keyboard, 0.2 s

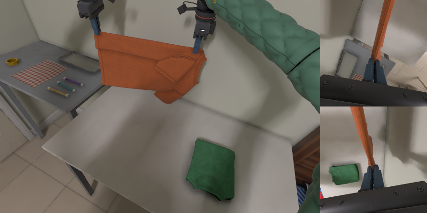R 171 300 627, 2 99 11, 21 -11 97, 4. L -242 300 720, 3 99 10, -22 11 -97, 4. Base. Camera 711, 6 71 70, 100 -9 0

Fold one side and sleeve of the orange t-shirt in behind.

R> d3 f2 w3 i1 e3 l1 x1 L> d9 f1 w25 i1 e3 x1
